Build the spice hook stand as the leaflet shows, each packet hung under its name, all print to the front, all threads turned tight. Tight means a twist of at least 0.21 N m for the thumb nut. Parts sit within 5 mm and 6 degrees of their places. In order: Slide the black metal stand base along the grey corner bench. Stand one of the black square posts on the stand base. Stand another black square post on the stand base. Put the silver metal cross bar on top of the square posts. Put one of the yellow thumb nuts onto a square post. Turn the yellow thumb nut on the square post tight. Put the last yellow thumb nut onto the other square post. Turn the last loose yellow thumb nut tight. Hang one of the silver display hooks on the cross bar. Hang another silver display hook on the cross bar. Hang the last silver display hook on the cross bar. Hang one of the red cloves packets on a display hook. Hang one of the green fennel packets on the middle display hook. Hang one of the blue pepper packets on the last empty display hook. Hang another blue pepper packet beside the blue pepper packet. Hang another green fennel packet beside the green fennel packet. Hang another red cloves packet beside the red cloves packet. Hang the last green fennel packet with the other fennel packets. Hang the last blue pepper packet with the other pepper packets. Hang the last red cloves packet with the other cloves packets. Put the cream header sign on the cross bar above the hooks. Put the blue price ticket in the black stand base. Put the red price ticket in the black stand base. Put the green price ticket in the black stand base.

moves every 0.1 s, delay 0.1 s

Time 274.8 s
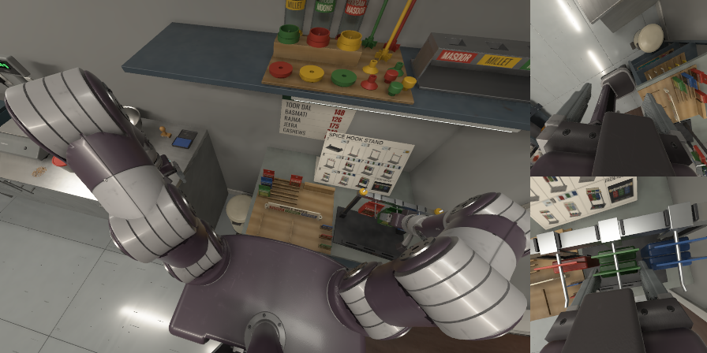C558 R631688318515588545595500468070e595576274 L418650332500600500581500559094e445540296

R490458479499500501497
R478462485496500505500
R465472495492498510500
R455487507487497514500
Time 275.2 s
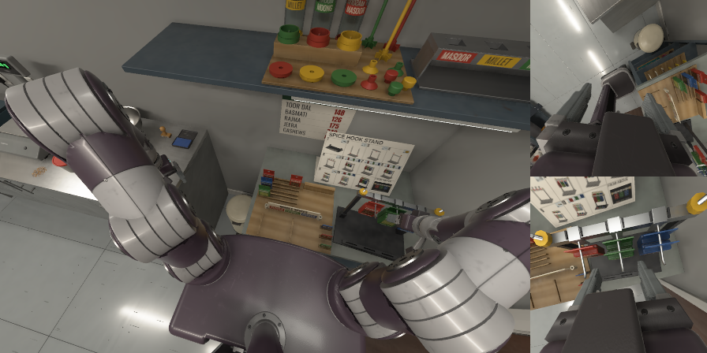C558 R626673311513589543595502468067e589561270 L418650332500600500581500559094e445540297

R450500517484496515500
R447507523483494512500
R445509524483493509500
R446510526484492504500
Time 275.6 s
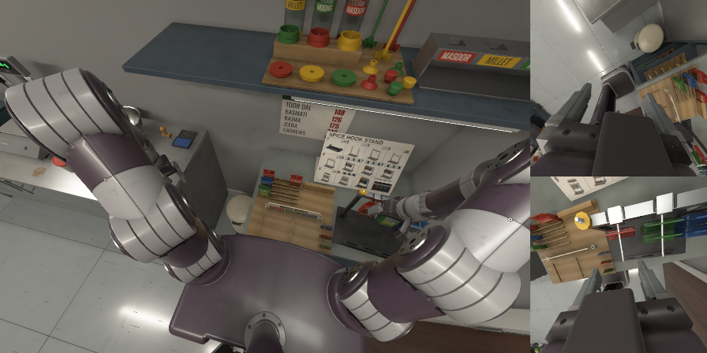C558 R605670317494597523595513471067e589551284 L418650332500600500581500559094e445540296

R449511528487491499500
R453513532492492496500
R457517537497493494500
R462520541502494493500
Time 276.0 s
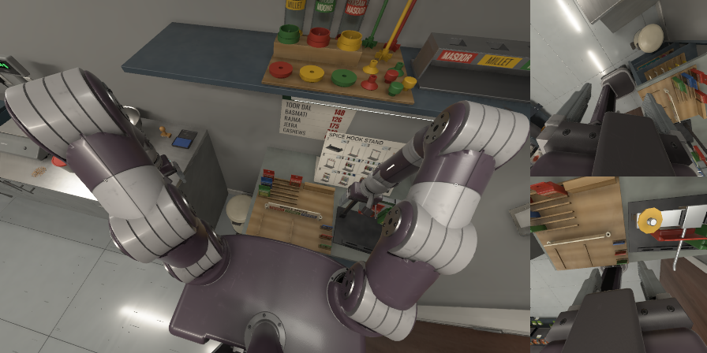C558 R583676329492600502598508480067e577554303 L418650332500600500581500559094e445540296

R466523544505495493500
R469525546508497494500
R470526548510499495500
R470526548512501495500
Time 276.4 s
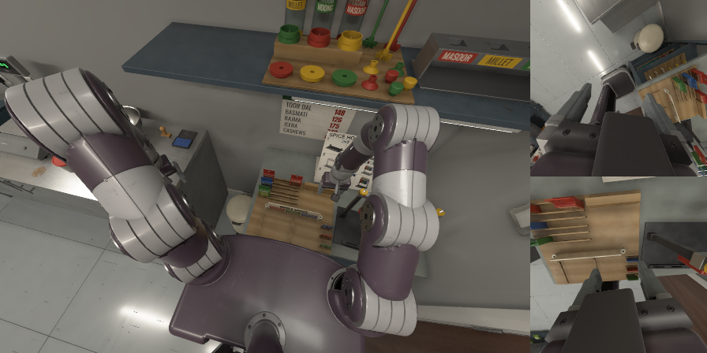C558 R568686348503600506599498487067e563565316 L418650332500600500581500559094e446540296

R470527548515502496500
R470527549517503498500
R470526549517504499500
R472526546517504500500
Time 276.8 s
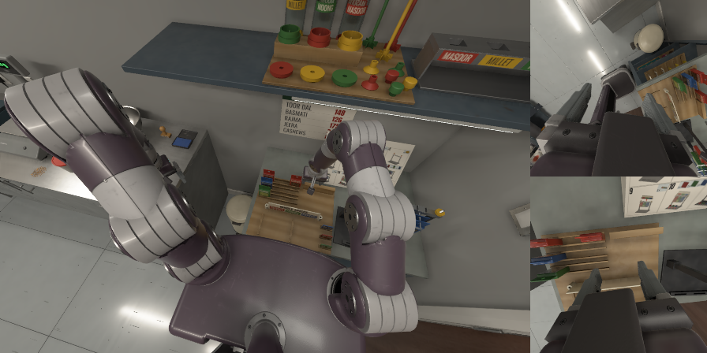C558 R556698369510596525598494483067e551581322 L418650332500600500581500559094e446540295

R476526540516504501500
R485524526512503501500
R493520511
R498512503503500501500
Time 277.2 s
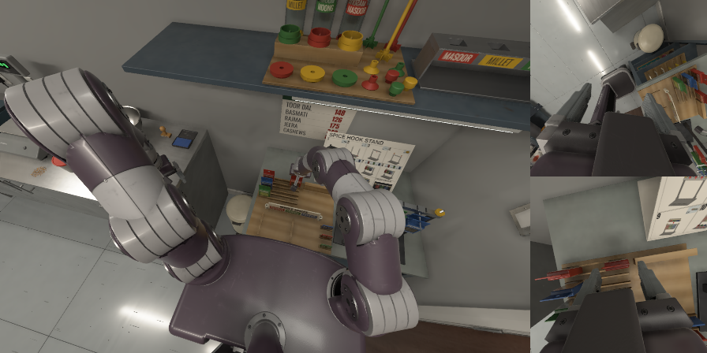C558 R546709386512589543597498476067e545602319 L418650332500600500581500559094e446540295

R499504501
hold
hold
hold
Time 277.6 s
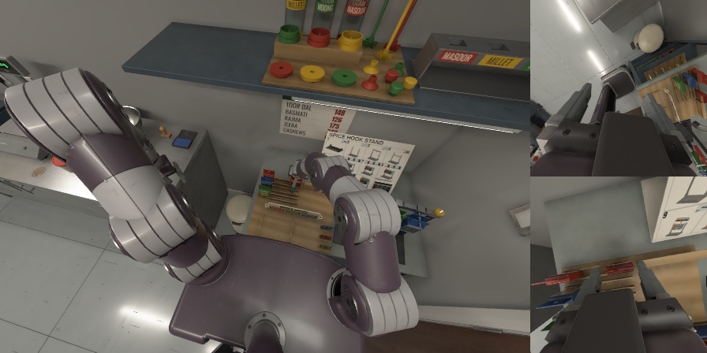C558 R545713387512588545597499476067e544607319 L418650332500600500581500559094e446540296

R500507499501499501500
R500515498501499502500
R501520498
R501522498
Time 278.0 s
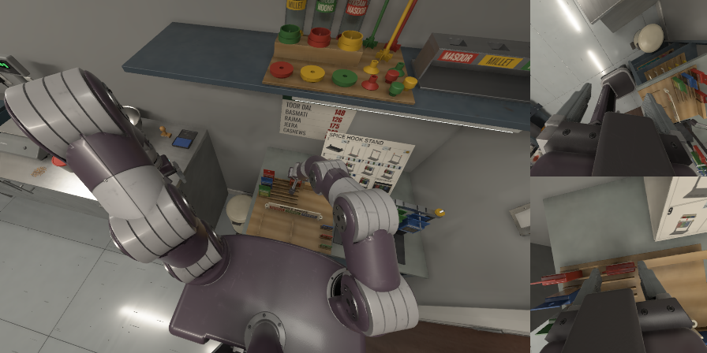C558 R545717387510588546597501477067e545610318 L418650332500600500581500559094e446540296

R500521499
R500518499501499500500
R500513499
R501508499500500500495e500507503
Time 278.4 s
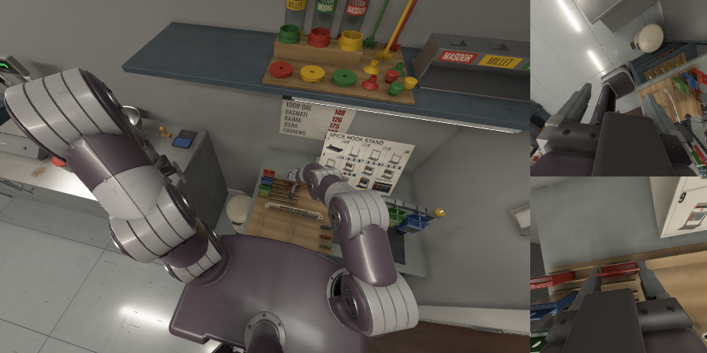C558 R545727387510588546597501477067e545620318 L418650332500600500581500559094e446540295

Re499502504
R501500498500500500495
hold
R500500499501500500495
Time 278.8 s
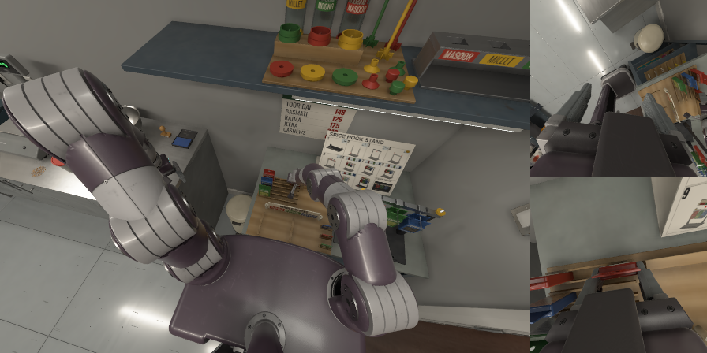C558 R545727387510588546597501477062e545621319 L418650332500600500581500559094e446539295

hold
R500498499500500501500
R501489499
R501476499
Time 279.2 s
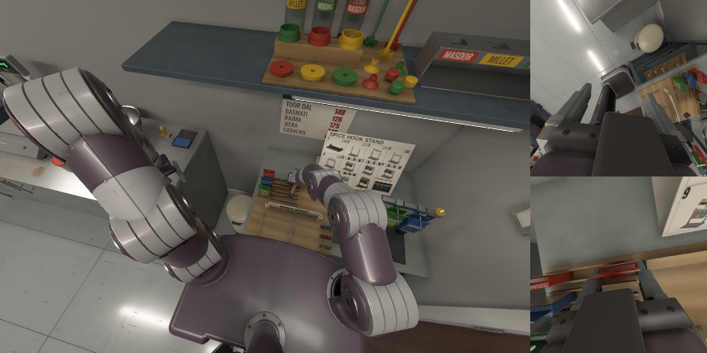C558 R545727387510588546597501477062e545621318 L418650332500600500581500559094e446539295

R501460498
R501447498
R502439498
R502439497e500439503 Le500499501
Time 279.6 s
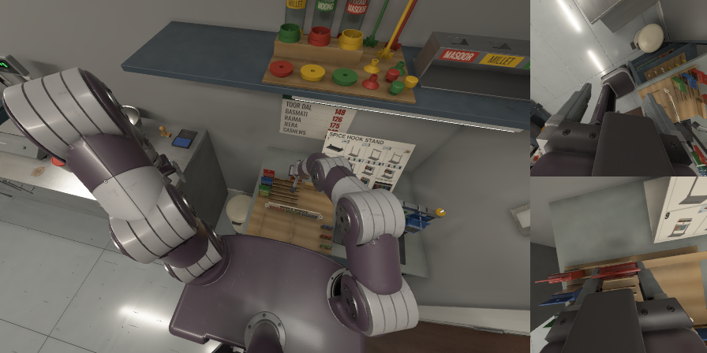C558 R545708387509588547597502477062e545606317 L418650332500600500581500559094e446539295

R505454492496500499500e501448506 Le500500501
R509471487493499499500e503461507 Le500501501
R511479484492498499500
R512481481491498499500
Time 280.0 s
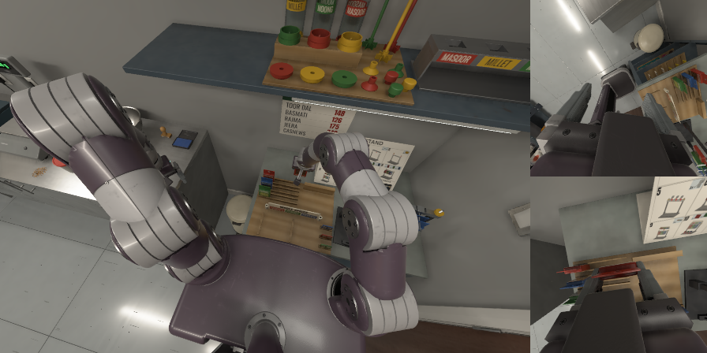C558 R547692383510591541598499479062e546586319 L418651332500600500581500559094e446541295

R520489468486498499500
R528497454480498500500
R531501445477497502500
R532502442477498504500
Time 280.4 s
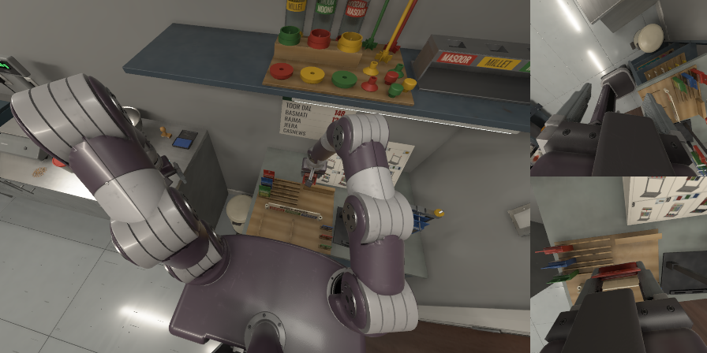C558 R557689368509598520598494483062e551574321 L418651332500600500581500559094e446541295

R533501441479499505500
R534500441481500506500
R534500442485501506500
R534500443489503506500
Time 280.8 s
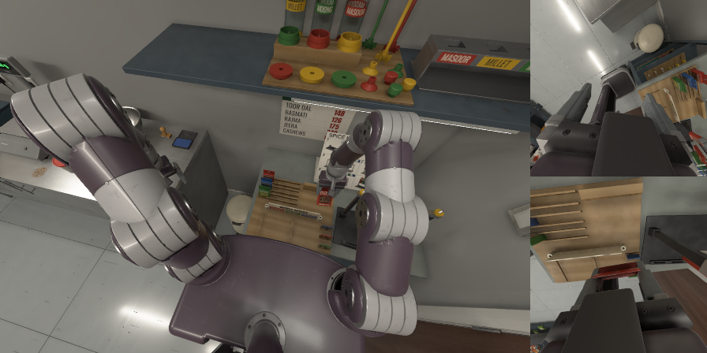C558 R571689344501600491599498485062e564570319 L418651332500600500581500559094e446541295

R534500444494504505500
R534500445498505503500
R535500447502507501500
R535500448505508499500
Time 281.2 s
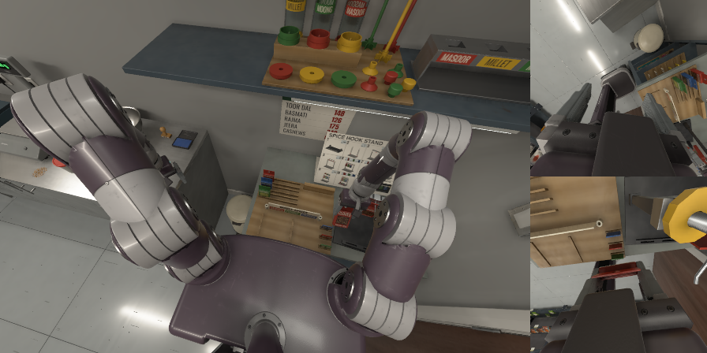C558 R585690321493599486598504478062e579567312 L418651332500600500581500559094e445541295

R535500451509508495500
R533500457512507492500
R524500474515503490500
R516499493518498490500
